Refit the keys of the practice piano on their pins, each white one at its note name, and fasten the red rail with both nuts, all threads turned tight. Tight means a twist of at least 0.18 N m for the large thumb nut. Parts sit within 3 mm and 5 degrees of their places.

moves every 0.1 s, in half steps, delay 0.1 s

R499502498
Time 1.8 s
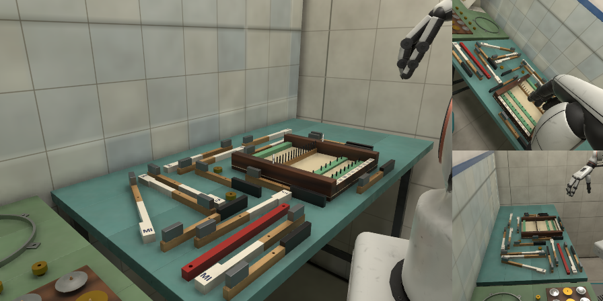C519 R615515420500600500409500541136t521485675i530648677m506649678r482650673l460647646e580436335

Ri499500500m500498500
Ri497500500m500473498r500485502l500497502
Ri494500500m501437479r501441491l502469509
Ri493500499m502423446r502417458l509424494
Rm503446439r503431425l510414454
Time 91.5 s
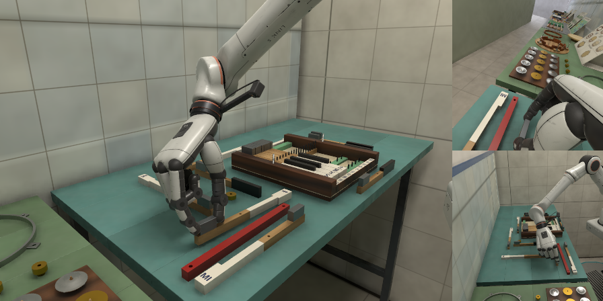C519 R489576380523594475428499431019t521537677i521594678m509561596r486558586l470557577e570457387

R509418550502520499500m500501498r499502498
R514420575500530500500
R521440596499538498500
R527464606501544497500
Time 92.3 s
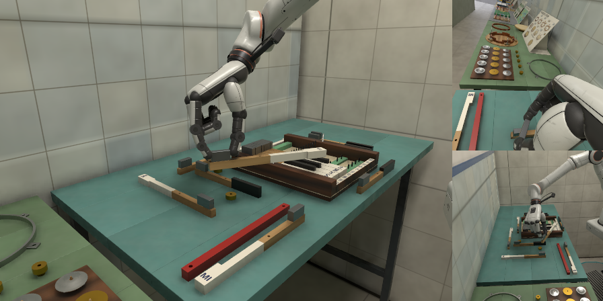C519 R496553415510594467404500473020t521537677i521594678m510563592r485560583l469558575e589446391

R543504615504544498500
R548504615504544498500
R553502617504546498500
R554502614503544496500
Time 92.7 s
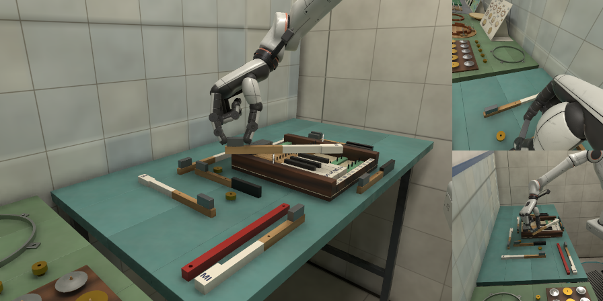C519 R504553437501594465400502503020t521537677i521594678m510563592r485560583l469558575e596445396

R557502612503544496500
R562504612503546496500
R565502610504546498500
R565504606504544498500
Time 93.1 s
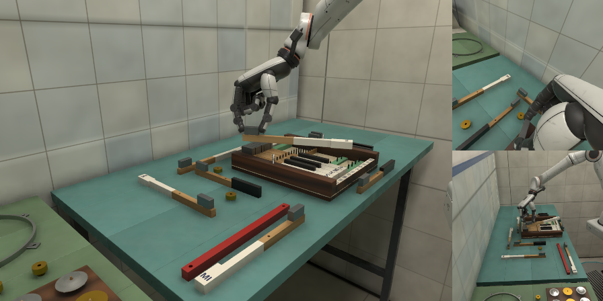C519 R516553462490594466407504537020t521537677i521594678m510563592r485560583l469558575e603444400

R560512592501538497500
R553522576501532497500
R536534549503522496500
R519540526504512498500
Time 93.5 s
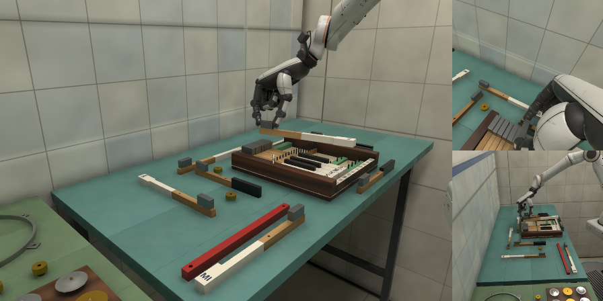C519 R531555486480593470425505565020t521537677i521594678m510563592r485560583l469558575e607446404

R505534509
R500520500
R499512498
hold
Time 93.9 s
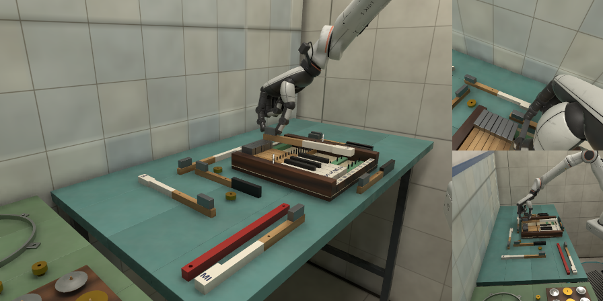C519 R533561490479594472428505570020t521537677i521594678m510563592r485560583l469558575e607447407

hold
R501500497
hold
R495502496
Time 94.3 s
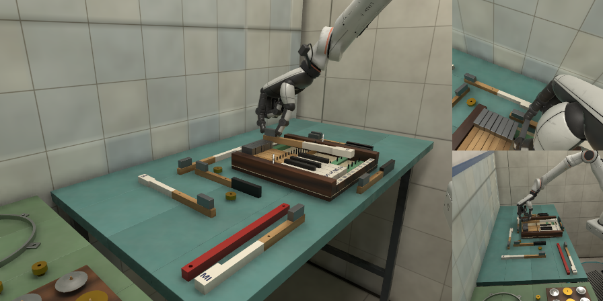C519 R533562490479594473428504569020t521537677i521594678m510563592r485560583l469558575e607447407

R492502493
R492502493499500498500
R495502496
R499504498
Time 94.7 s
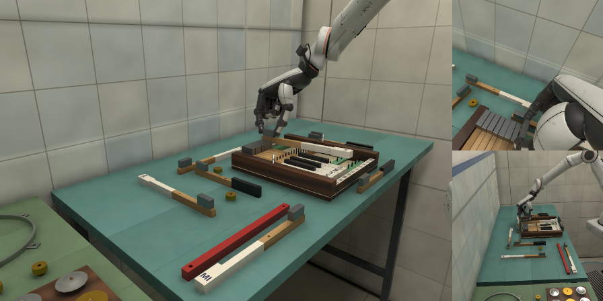C519 R531562489480594472428505569020t521537677i521594678m510563592r485560583l469558575e606447407

R502506499
R502510499
R502512499
R500514500
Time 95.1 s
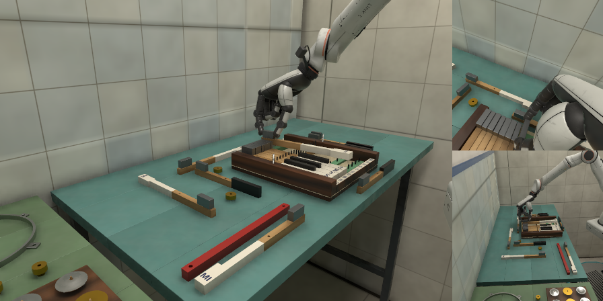C519 R531563488480594472428505569020t521537677i521594678m510563592r485560583l469558575e606448407

R500512500
R502508499
hold
hold
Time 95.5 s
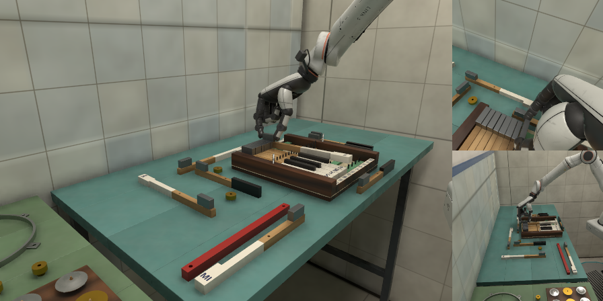C519 R532565489480594472428505569020t521537677i521594678m510563592r485560583l469558575e605448408

hold
R500508500500502500500
R502514499
R502518499
R502518499
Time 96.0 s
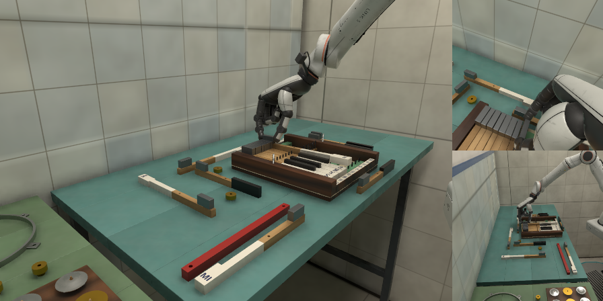C519 R532567489479594472429505570020t521537677i521594678m510563592r485560583l469558575e605449408

R502514499501500502500
R504508498504500503500
R504504498505500504500
R503502496
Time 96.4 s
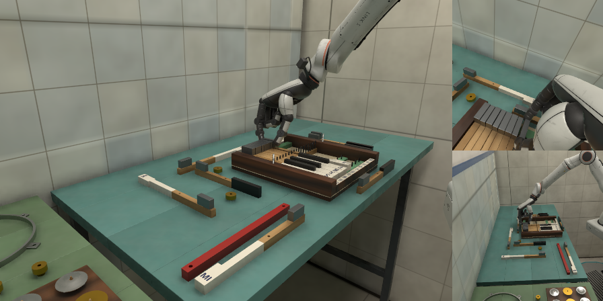C519 R532570489479594473429504570020t521537677i521594678m510563592r485560583l469558575e605449409

hold
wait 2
Rt500504499i500496499
R499500498t500499500i500499500
Ri500501500
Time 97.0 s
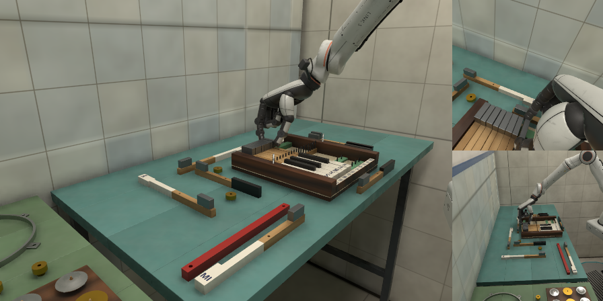C519 R532570489477594475429502570020t521537677i521594678m510563592r485560583l469558575e605449409

Rt500499500i500502500
R502500499t500498500i500502500
Rt500497500i500503500
Rt500492500i500508500m500499504r500499503l500499502
Rt500490500i500512500m500499507r500500505
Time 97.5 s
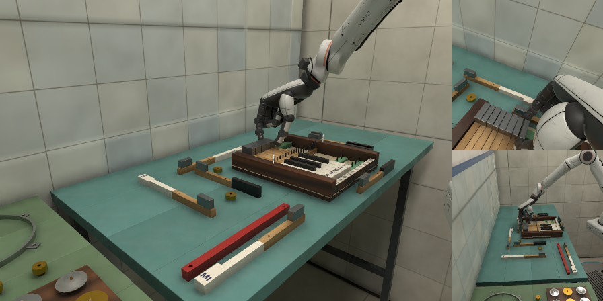C519 R532569488477594475429502570025t521534677i521597678m510563592r485560583l469558575e605449409

Rt500493500i500509500m499500509r500500505l501497505
R501496497501498502500t501501500i500501500m499500508r500500505l501498505
R503484494501494502500t501498500i500503500l501498504
R510470481500484500500t500496500i500504500m500500503r500500503l501500503
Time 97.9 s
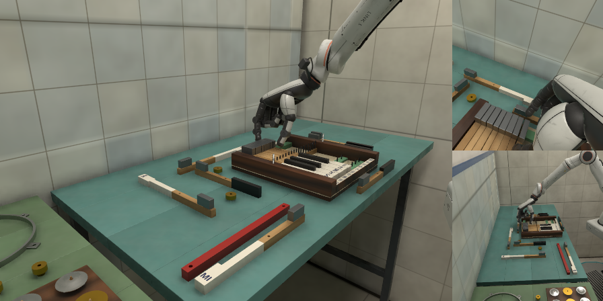C519 R532569488477594475428501570038t521526677i521607678m509562602r486559588l469555580e606449409

R516458464500468500500r500500502l501500502
R527462446500452500500t500497500m500500501r500499502l501501502
R537482431500440500500l500501502
R548496421498434501500r500499501
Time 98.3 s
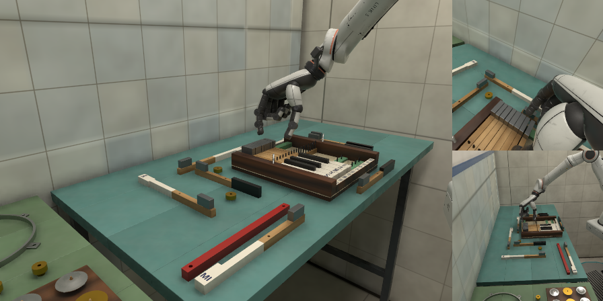C519 R535562482481594472417500556043t521522677i521611678m509562605r486559592l470555583e608446406

R555502417496432500500r500499501
R563502415496432500500r500499501
R571502413495432498500
R579502411495432498500
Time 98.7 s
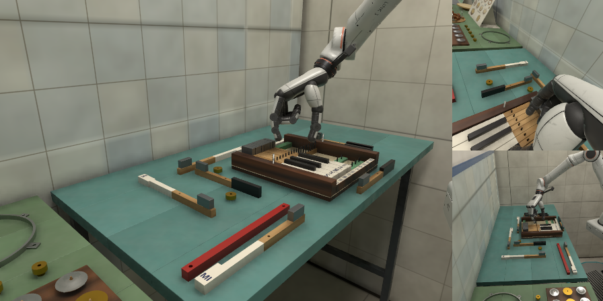C519 R548561463498595468400499505044t521522677i521611678m509562605r486557593l469556585e610445405

R586502411495432498500
R594510414495432498500
R596522422494436497500
R586534436495446496500
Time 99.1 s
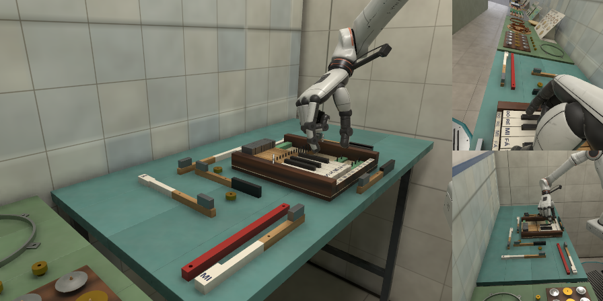C519 R567561444513595472410499456044t521521677i521611678m509562605r486557594l469556585e612443401

R566544454495460496500
R540542473495474496500
R518530488
R504516495
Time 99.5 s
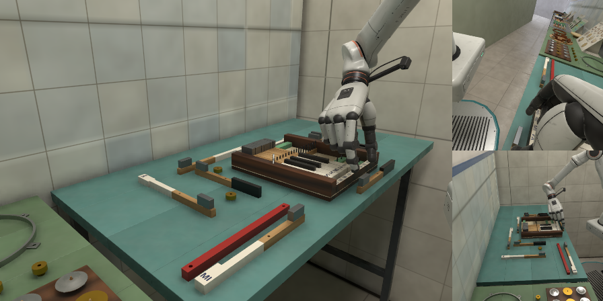C519 R581568434521595476427500432044t521521677i521611678m509562605r486557594l469556585e612443402

hold
hold
R502502499
hold
R502506499500498500500t500506500i500494500
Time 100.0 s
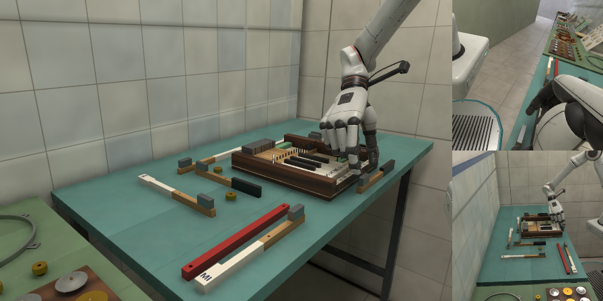C519 R583571433523594476429500430044t521521677i521611678m509562605r486557594l469556585e612444403

R502512499
R502522499500498500500t500506500i500494500
R502530499t500505500i500494500
R500530500t500505500i500494500
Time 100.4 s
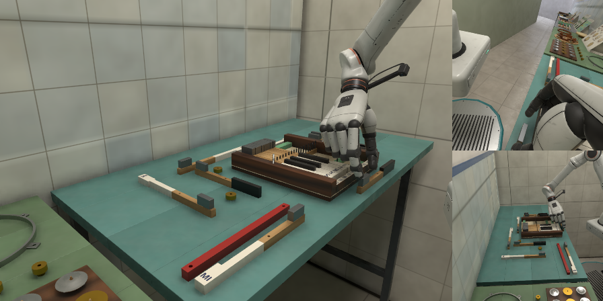C519 R583573433524594476429500429036t521527677i521606678m509562605r486557594l469556585e611445404

R499520498t500505500i500494500
R499510498t500505500i500493500
Rt500505500i500493500
Rt500505500i500493500
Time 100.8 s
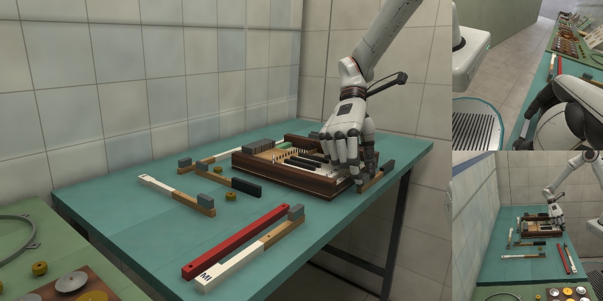C519 R583578433524594476430500429026t521533677i522599679m509562605r486557594l469556585e610447407

Rt500505500i500493500
Rt500501499i500497499
Rt500505499i500494498m500500498r500500498l501500498
Rt500506498i500493498m500500495r500500496l501500496
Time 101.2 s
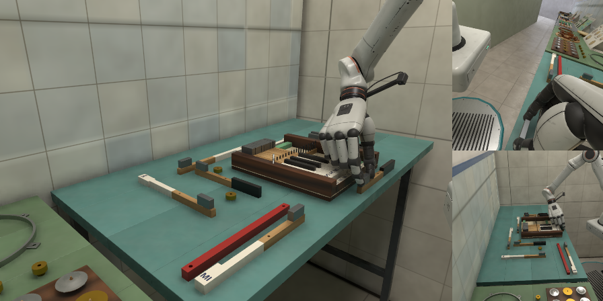C519 R583578433524594476430500429021t521535677i522594679m509562605r486557594l470556585e610447407

Rt500508499r500500496
Rm500500495r500500496l501501496
Rt501507499m500500496r500500496l501501496
Rm500500496r500501496
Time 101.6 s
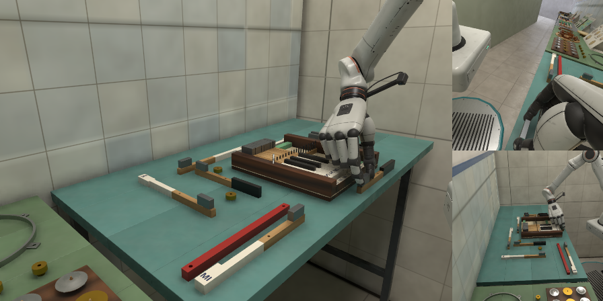C519 R583578433524594476430500429020t521536677i521593678m509562600r486557589l470556581e610447407

R502496499m500500496r500501496l500501497
R502486499
R496466505500502500500m500501497r500502498l500501498
R485442510500508500500
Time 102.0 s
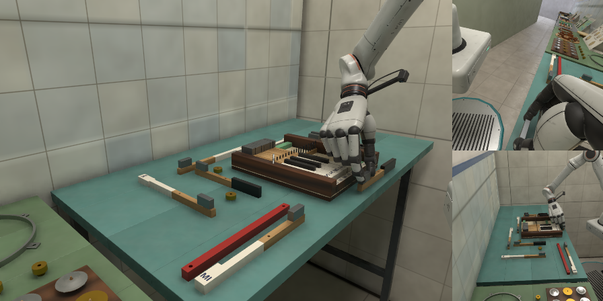C519 R583575433524594476430500429020t521536677i521593678m509562595r486558584l470558576e611446406

R466426526501520497500
R441420546501536497500
R419430565499552498500
R413452578499560498500
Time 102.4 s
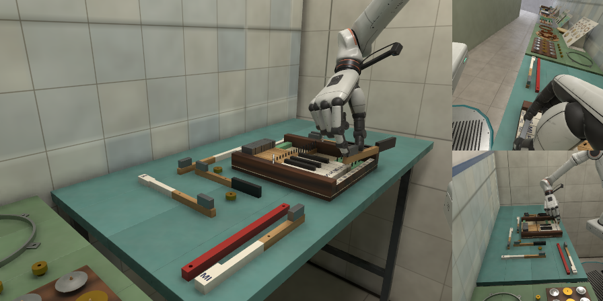C519 R573559441519594473417501445021t521536677i521593678m509563593r486559583l470558576e612442400

R414476584502564499500
R419492588503566501500
R426500589504566500500
R434504591504566500500
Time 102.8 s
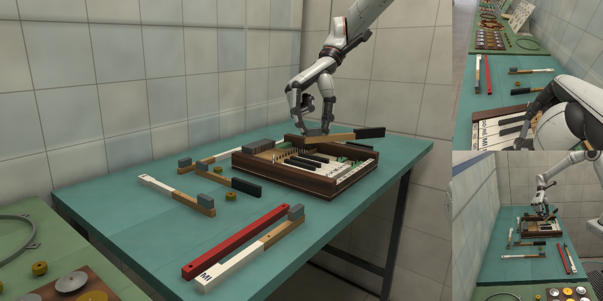C519 R556553456509593465401503483021t521536677i521593678m509563593r486559583l470558576e611445404

R442504589504566500500
R450504587504568500500
R457506583505566502500
R466514578506564499500
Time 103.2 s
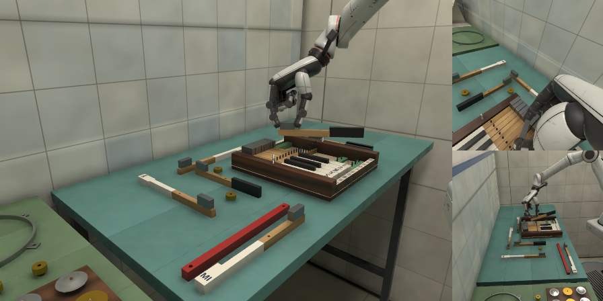C519 R541553478491593465408506538021t521536677i521593678m509563593r486559583l470558576e609447407

R476526564506554499500
R483538544504540500500
R491540525504524500500
R497528511504512500500t500506499r499501499
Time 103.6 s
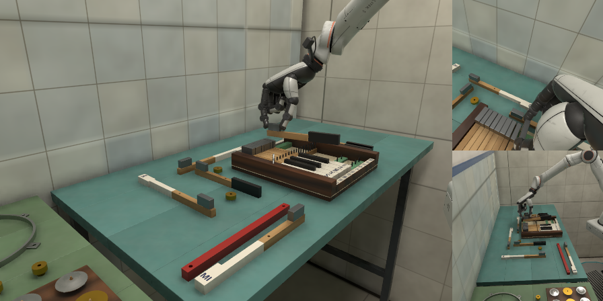C519 R536558490481593469425507566021t521536677i521593678m509563593r486559583l470558576e608448408

R501516502
hold
hold
hold
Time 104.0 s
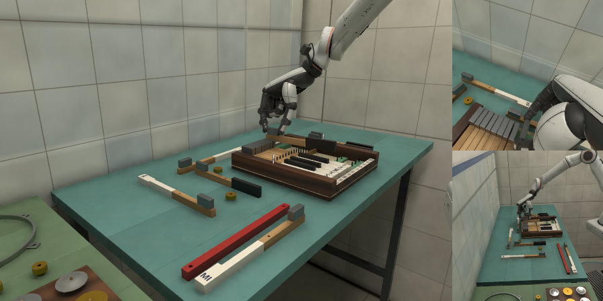C519 R535562492480594472428505570021t521536677i521593678m509563593r486560583l469558575e607448409

R494504494503500501500
R488504491
R492506493
R497506499
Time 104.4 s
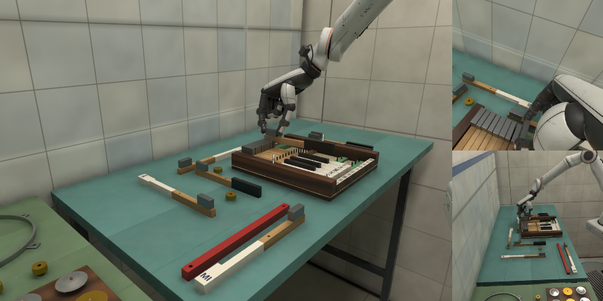C519 R534562491479594473428504570021t521536677i521593678m509563593r486560583l469558575e607448408

R500510500
R501512497
R501514497
R502514499
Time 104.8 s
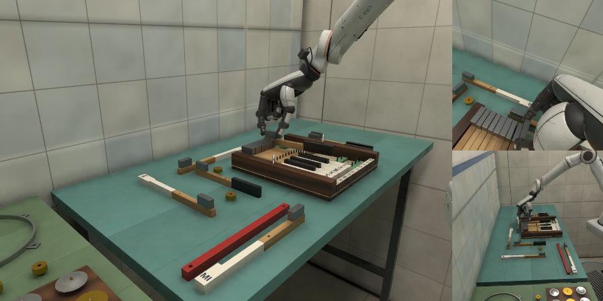C519 R533564491479594473428504570021t521536677i521593678m509563593r486560583l469558575e606449408

hold
hold
hold
R500508500
R502514499
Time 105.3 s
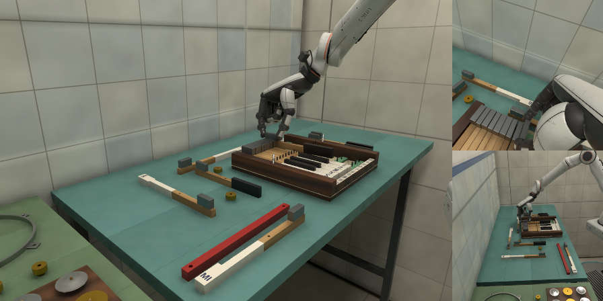C519 R533566491479594473428504570021t521536677i521593678m509563593r486560583l469558575e606449409

R502518499
R502516499501500502500
R501514497504500503500
R503508496504500503500
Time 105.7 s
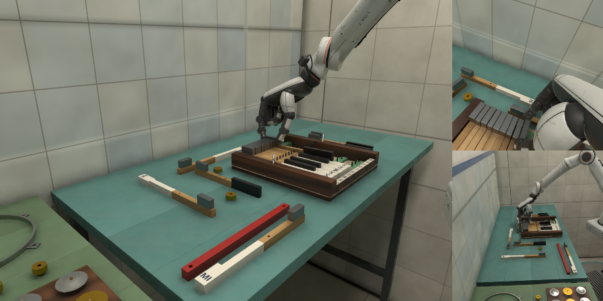C519 R534568491479594473428504570021t521536677i521593678m509563593r486560583l469558575e606450411

R503504496505500504500
hold
hold
hold
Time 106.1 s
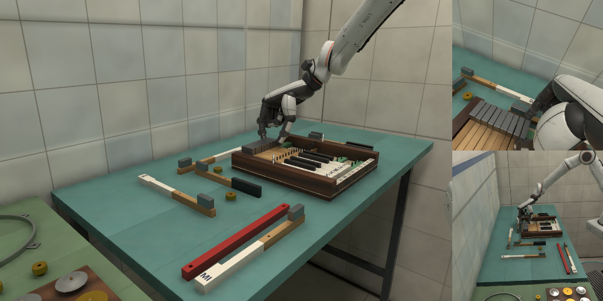C519 R534570491477594476428500570021t521536677i521593678m509563593r486560583l469558575e606450410

Ri501495499
R500498500t500502500i500498500
Rt500499500i500501500
Rt500499500
Rt500498500i500502500
Rt500498500i500502500
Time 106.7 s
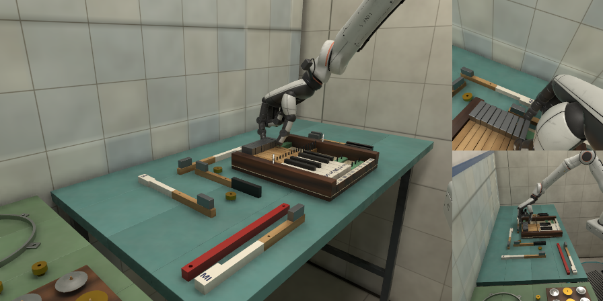C519 R534569491477594476428500570023t521535677i521594679m509563593r486560583l469558575e606450410

Rt500496500i500505500m500500501r500500501l500500501
Rt501492500i500510500m500500503r500498504l501498503
Rt501501500i500501500m500502505r500498507l501498504
R505492502t501498499i500503499m500499509r500499507l500499503
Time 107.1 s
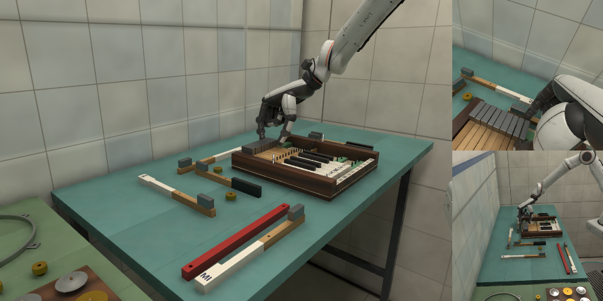C519 R534569491477594476428500570028t521531677i521598679m509563594r486559583l469558576e606450410

R512480509t500494499i500506499m500500503r500499506l500500502
R530464529501500502500t500490500i500511500m500498506r500500503l500500502
R552458549t500493500r500500503l501500502
R572470568i500504500l501500502
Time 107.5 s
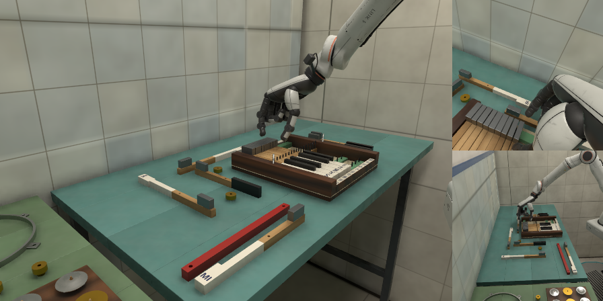C519 R537565494476594476428500570040t521524676i521608678m509563601r486557592l469556581e608449409

R585490579m500500502l501500502
R587512582l500500502
R583526580l500499502
R567540563
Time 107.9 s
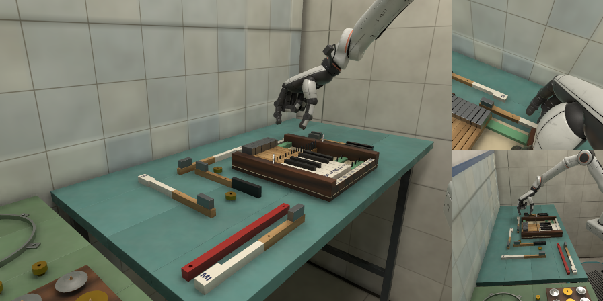C519 R554561510476594476428499569044t522521676i522612678m509562605r486557594l470556583e614454418

R547546543
R524538523
R508522507
R502510499
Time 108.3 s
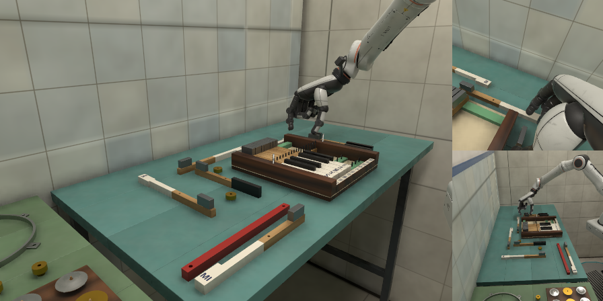C519 R565570521476594475428500569044t522521676i522612678m509562606r486557594l469555584e618463427

hold
hold
hold
hold
R499508498t500502500i500499500
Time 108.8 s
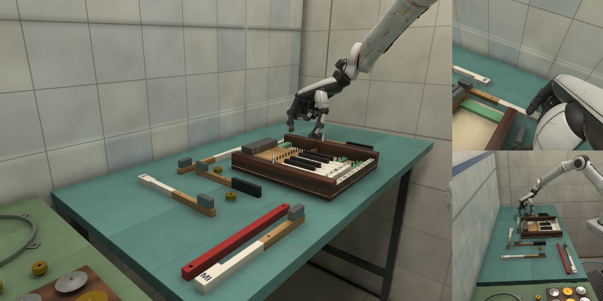C519 R566571521476594476428500569044t522521676i522612678m509562606r486557594l469555584e618463427

R496516497t500506500i500495500
R496526497
R499530498t500505500i500495500
R502524499t500504500i500495500
